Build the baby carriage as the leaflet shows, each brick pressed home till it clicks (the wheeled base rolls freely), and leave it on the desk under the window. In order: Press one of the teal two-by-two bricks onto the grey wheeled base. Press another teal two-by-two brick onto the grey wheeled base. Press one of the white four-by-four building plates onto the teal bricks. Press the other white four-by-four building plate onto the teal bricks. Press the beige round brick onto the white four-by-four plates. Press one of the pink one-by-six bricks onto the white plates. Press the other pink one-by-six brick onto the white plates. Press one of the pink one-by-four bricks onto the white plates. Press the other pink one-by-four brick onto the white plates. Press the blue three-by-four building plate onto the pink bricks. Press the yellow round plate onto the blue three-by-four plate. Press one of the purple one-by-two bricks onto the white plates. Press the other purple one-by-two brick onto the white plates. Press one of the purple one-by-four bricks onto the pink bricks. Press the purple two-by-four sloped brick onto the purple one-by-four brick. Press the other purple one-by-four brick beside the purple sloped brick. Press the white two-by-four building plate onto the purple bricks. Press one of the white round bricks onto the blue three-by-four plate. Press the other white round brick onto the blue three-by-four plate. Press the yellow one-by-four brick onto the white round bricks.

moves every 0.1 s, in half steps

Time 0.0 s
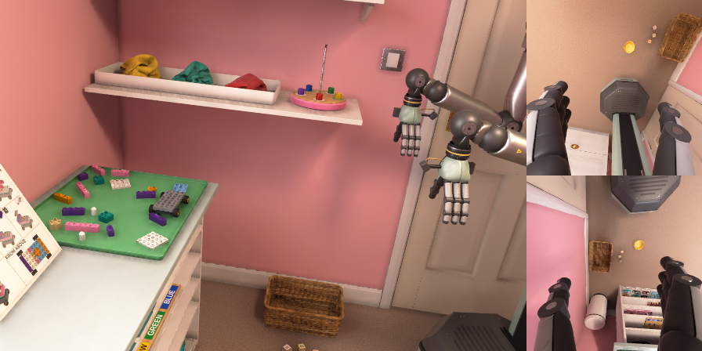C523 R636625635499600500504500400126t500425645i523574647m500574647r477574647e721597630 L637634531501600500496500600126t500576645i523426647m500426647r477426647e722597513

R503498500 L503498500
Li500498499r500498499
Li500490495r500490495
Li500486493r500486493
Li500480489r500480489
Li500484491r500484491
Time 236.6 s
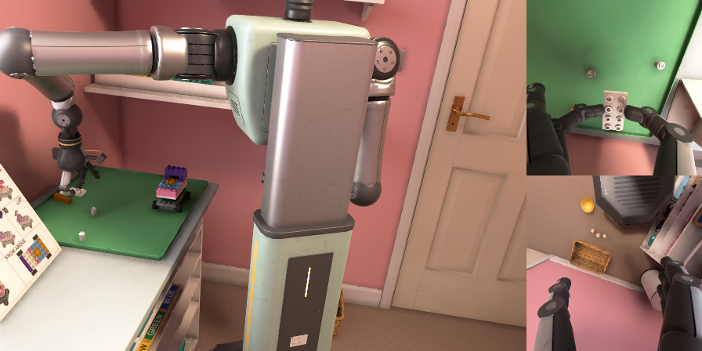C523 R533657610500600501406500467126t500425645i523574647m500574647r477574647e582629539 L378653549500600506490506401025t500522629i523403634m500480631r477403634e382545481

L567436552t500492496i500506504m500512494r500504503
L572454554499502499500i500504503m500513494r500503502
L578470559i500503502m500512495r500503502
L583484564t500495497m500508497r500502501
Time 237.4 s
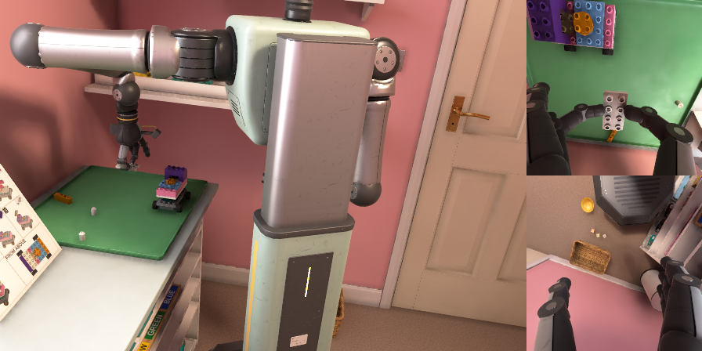C523 R533658610500600501406500467126t500425645i523574647m500574647r477574647e582630539 L411642576500600505489505401024t500522629i523407636m500480630r477407637e377546512

L584498562
L584498562
L583500561500502500500i500498499r500498499e524496611
L578508559e533486610
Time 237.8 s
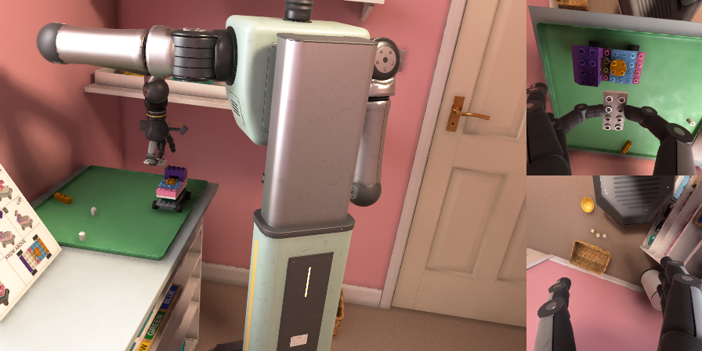C523 R533657610500600501406500467126t500425645i523574647m500574647r477574647e582630539 L429642589500600505488505401024t500522629i523405635m500480630r477405635e381547537

L570516554e536494597
Re500498500 L553524540
L534526522
L518516510
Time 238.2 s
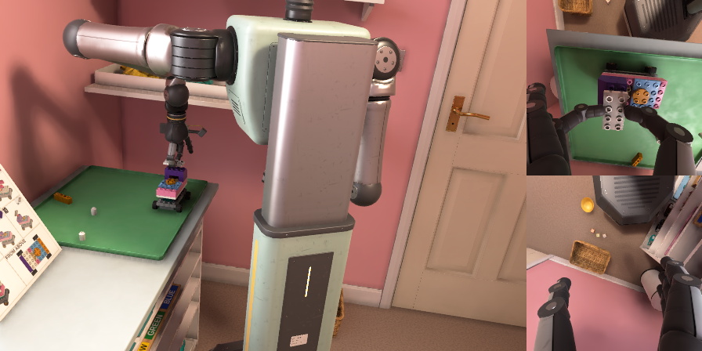C523 R534657610500600501406500467126t500425645i523574647m500574647r477574647e582629539 L441647599500600505488505401024t500522629i523404634m500480630r477404634e388547553

hold
hold
hold
hold
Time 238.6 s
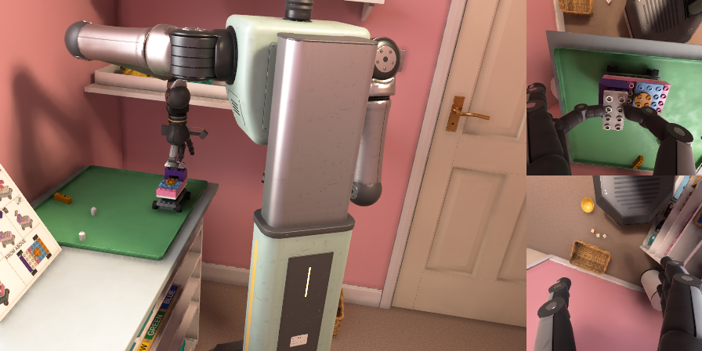C523 R533657610500600501406500467126t500425645i523574647m500574647r477574647e582629539 L441648599500600505488505401024t500522629i523404634m500480630r477404634e388548554

L503500497494502500500
L503502494490502499500
L503504494492500500500
L503504497
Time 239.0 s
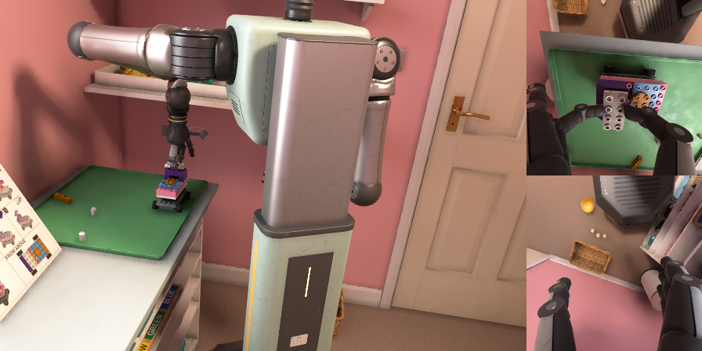C523 R534657610500600501406500467126t500425645i523574647m500574647r477574647e582629539 L441649598500600500487500401024t500522629i523404634m500480630r477404634e389548556

L501504499
L501506499
L501512499
L501520499
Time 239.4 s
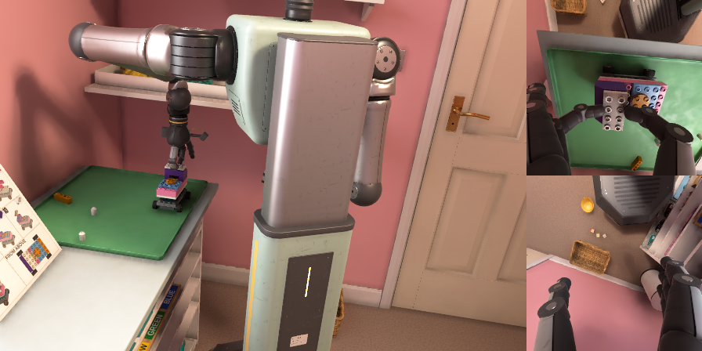C523 R534657610500600501406500467126t500425645i523574647m500574647r477574647e582629539 L441650598500600500487500401025t500522629i523404634m500480629r477404634e390549556

L501524496
L501526496
L501522496
hold
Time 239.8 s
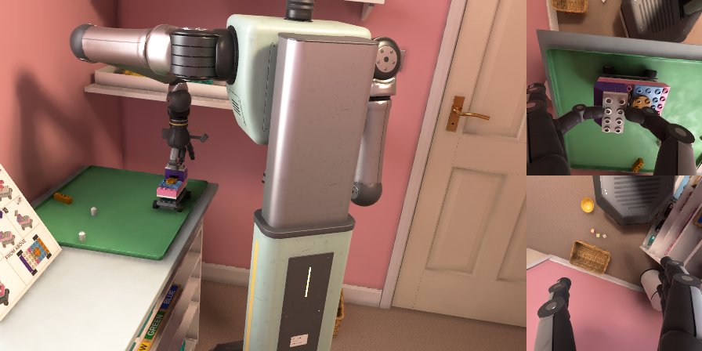C523 R534657610500600501406500467126t500425645i523574647m500574647r477574647e582629539 L442651599500600501487501401025t500523627i523404634m500479627r477404634e390550556

hold
hold
L501522493498500496500
L501526493497500495500
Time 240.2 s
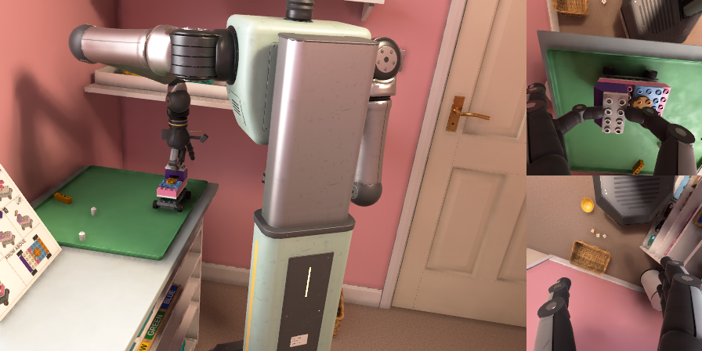C523 R534657610500600501406500467126t500425645i523574647m500574647r477574647e582629539 L442652599502600501487501401026t500523628i523404634m500480625r477404634e390550556

hold
hold
hold
L500508492t500497500m500503503
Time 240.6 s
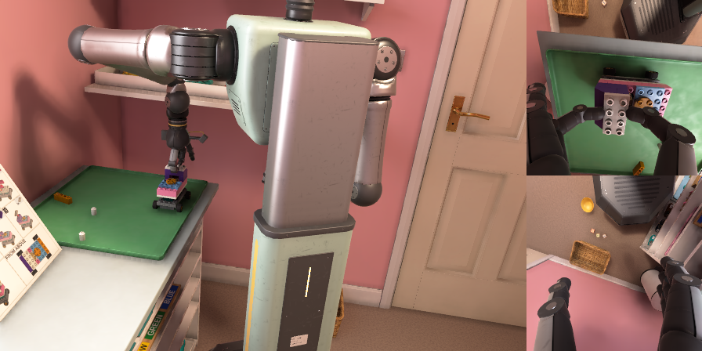C523 R534657610500600501406500467126t500425645i523574647m500574647r477574647e582629539 L442652599502600501487501401026t500524628i523404634m500481624r477404634e389550555

L500500492t500499500m500501501
L501500496499500499500t500501500m500500499
Lm500500499
hold
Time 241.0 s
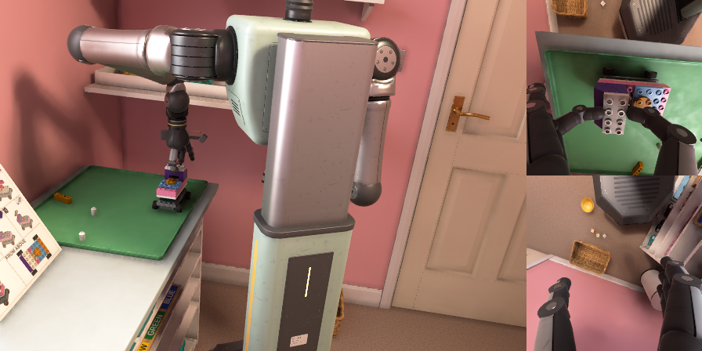C523 R533657610500600501406500467126t500425645i523574647m500574647r477574647e582630539 L441652598502600500487500401027t500525628i523404634m500480625r477404634e389550555

L501496496
L503484497
L501470499
L494458489500502500500
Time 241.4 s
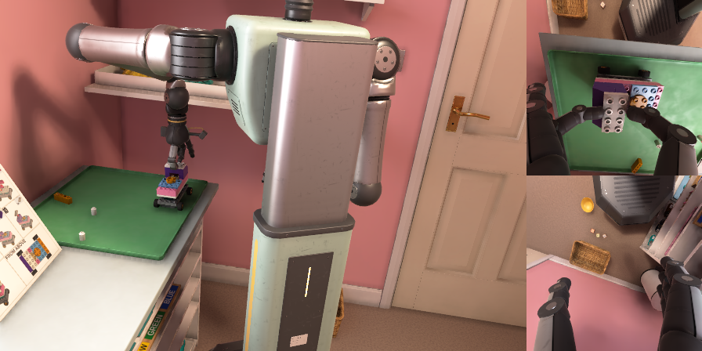C523 R533657610500600501406500467126t500425645i523574647m500574647r477574647e582629539 L441648598503600500487500401028t500525628i523404634m500480626r477404634e389549554

L485456475500506500500t500497500i500494495m500495505r500493495e483470471
L468470452501510501500t500496499i500495496m500499503r500495496e473474449
L451488432501514501500t500495499i500499499m500502502r500499499e466488421
L440498420501518501500i500503503r500503503e463496400
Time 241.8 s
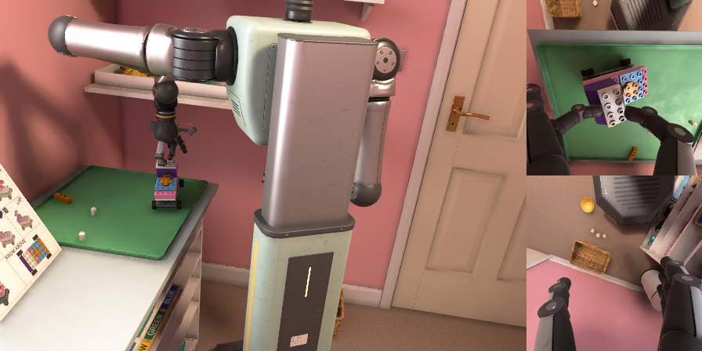C523 R534657610500600501406500467126t500425645i523574647m500574647r477574647e582630539 L433643587502600501478501402026t500522628i523401632m500478629r477400632e383544542

L439500416501518501500t500496500i500504504m500505499r500506504
L439500413501518501500t500497500i500505504m500505499r500506504
L439500413500520500500t500502502i500495496m500499502r500495496
L440498414501520501500t500503501i500493494
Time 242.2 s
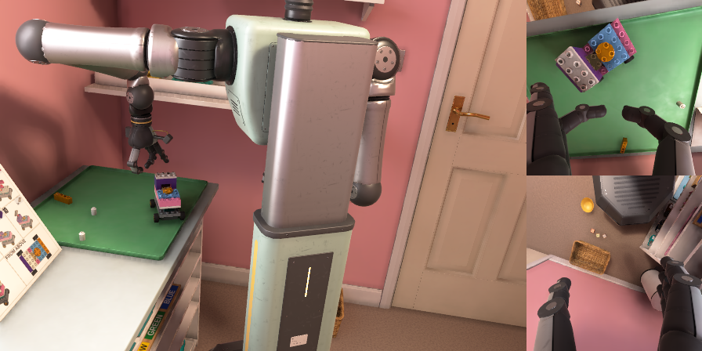C523 R533657610500600501406500467126t500425645i523574647m500574647r477574647e582629539 L418643568502600502464502407021t500520629i523404635m500482629r477402633e377545516

L440500414501518501500i500491492
L439506416501518501500i500496496
L440514417501518501500i500498498m500499500
L443532420501518501500i500497497
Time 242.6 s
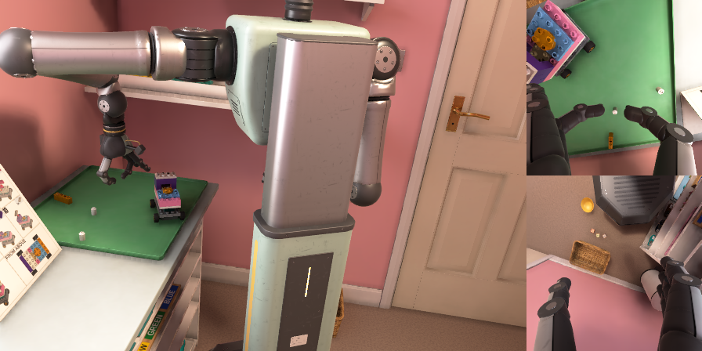C523 R533657610500600501406500467126t500425645i523574647m500574647r477574647e582629539 L405646549502600503452504412025t500522629i523401632m500479631r477398630e381546486

L449550428501516499500
L454564435500516500500e525504442
L454572437501514501500e522506458
L456574441501514501500
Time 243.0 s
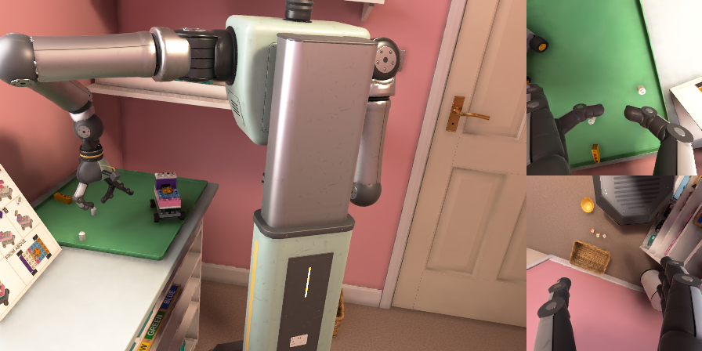C523 R533657610500600501406500467126t500425645i523574647m500574647r477574647e582630539 L394661535503600503443505418026t500522629i523400631m500479631r477398630e386547472

L459572441501514501500
L469554454503510500500e501490496
L478536467501506501500e497490503
L489516485501504501500e497494503
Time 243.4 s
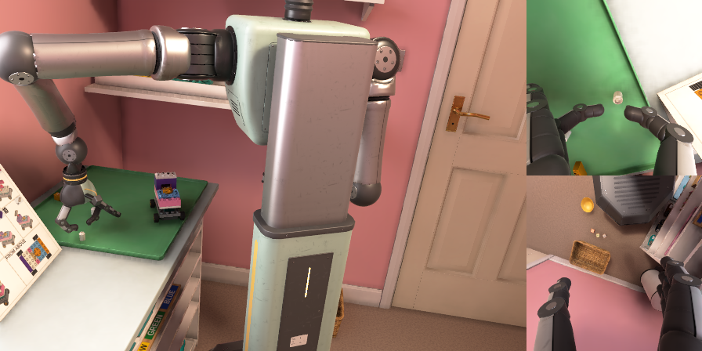C523 R533657610500600501406500467126t500425645i523574647m500574647r477574647e582629539 L387672526503600504437505423026t500522629i523400631m500479631r477398630e387546471

hold
L503498500
hold
hold
L503508497
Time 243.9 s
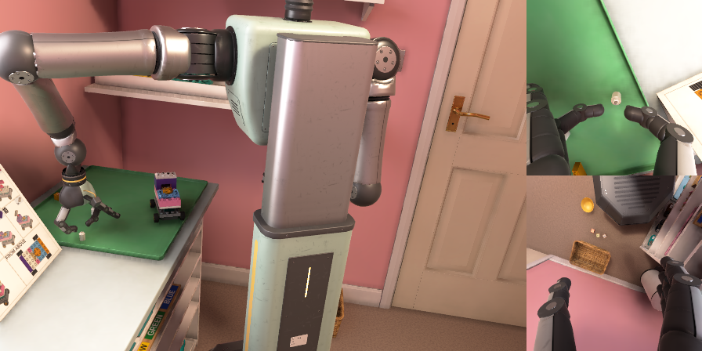C523 R533657610500600501406500467126t500425645i523574647m500574647r477574647e582630539 L387672526504600504437506423026t500522629i523400631m500479631r477398630e387545471

L504516496
L505520497
L503520500t500498500i500498498m500502500
L503516500t500495500m500505500
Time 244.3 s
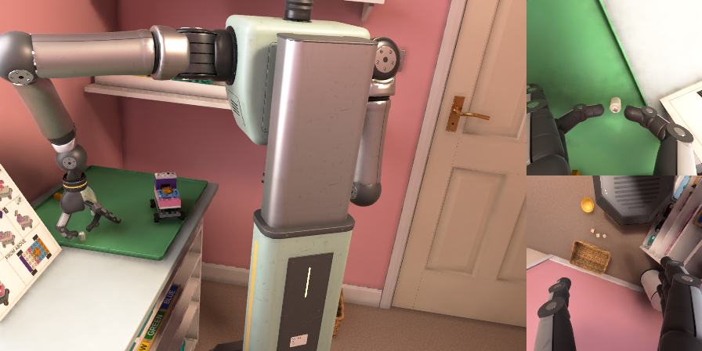C523 R533657610500600501406500467126t500425645i523574647m500574647r477574647e582630539 L387676526504600504437505423025t500522629i523400631m500479631r477398630e385546474

L503508500
L501502499t500496500i500497497m500505500
Lt500497500m500505500
Lt500497500m500505500
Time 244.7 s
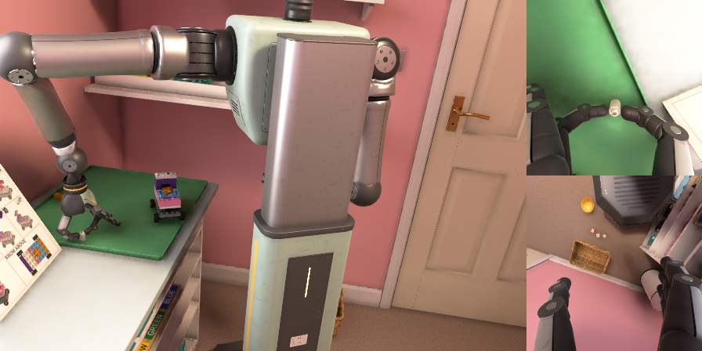C523 R533657610500600501406500467126t500425645i523574647m500574647r477574647e582630539 L387678526503600504437506423015t500518629i523401632m500485631r477398630e384547475

Lt500497500m500505500
Lt500499499i500497497m500504498
L503496500t500493495i500499499m500513491r500502502
L504484501t500488491i500502502m500521484r500505504
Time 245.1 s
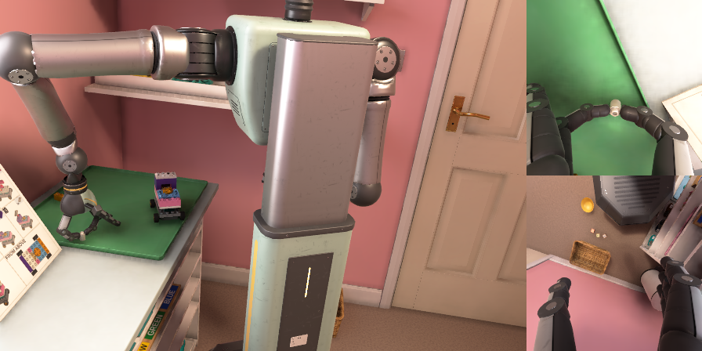C523 R533657610500600501406500467126t500425645i523574647m500574647r477574647e582630539 L388677526504600504437506423011t500517629i523402633m500488630r477398630e385547475

L509468505500502500500t500486491i500505504m500522484r500508507
L522444517500508500500t500485491i500506504m500523485
L537424531499512501500i500506504r500506505
L549420541499516501500i500505504r500507505
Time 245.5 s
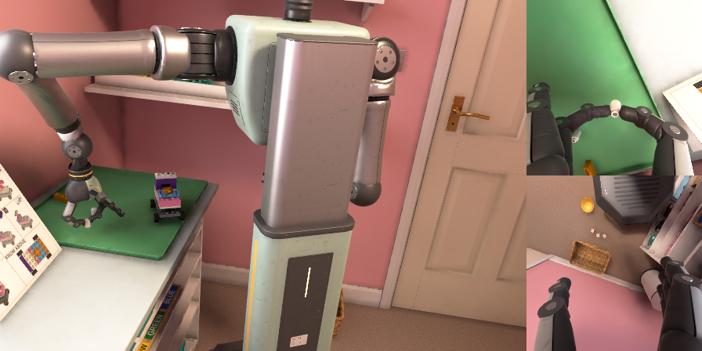C523 R533657610500600501406500467126t500425645i523574647m500574647r477574647e582630539 L392666530504600504433505426010t500516628i523408638m500488630r477406636e387545471

L558426549500520500500i500507504r500505503
L564440557500524500500
L570454563500526500500
L576474568500528500500i500505502r500498498
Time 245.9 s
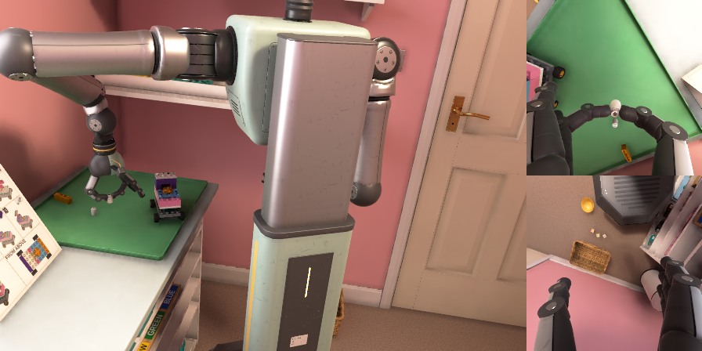C523 R533657610500600501406500467126t500425645i523574647m500574647r477574647e582630539 L405653542504600504421505439010t500516628i523415642m500488630r477415642e383545478

L579490571499528499500i500505503
L582498571499528499500i500506503
L582498571500528500500
L582498571500530500500
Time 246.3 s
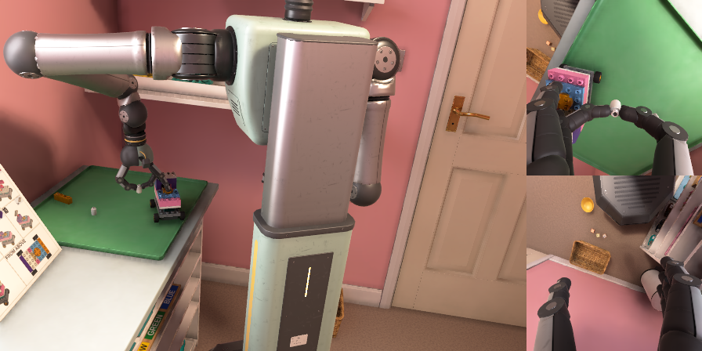C523 R533657610500600501406500467126t500425645i523574647m500574647r477574647e582630539 L423652558505600502410505457010t500516628i523421645m500488630r477416643e377550504

L579498568500528500500e503516634
L576500568500528500500e513512632
L570504563500526500500e522514619
L553512545500518500500
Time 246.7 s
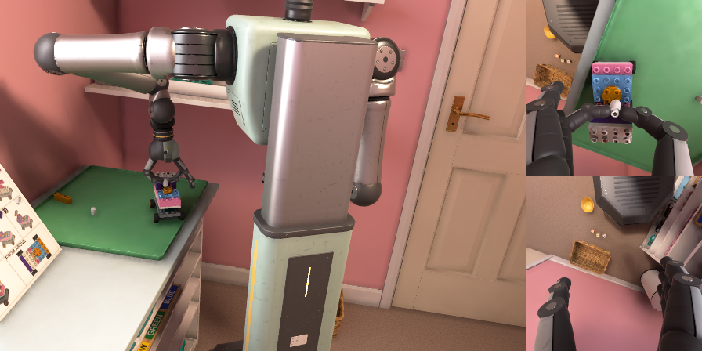C523 R533657610500600501406500467126t500425645i523574647m500574647r477574647e582630539 L439653572505600501403505477010t500516628i523422645m500488630r477416643e380554532

L534518528501510499500
L515512511503506500500
L506504500
L503500497500500500500
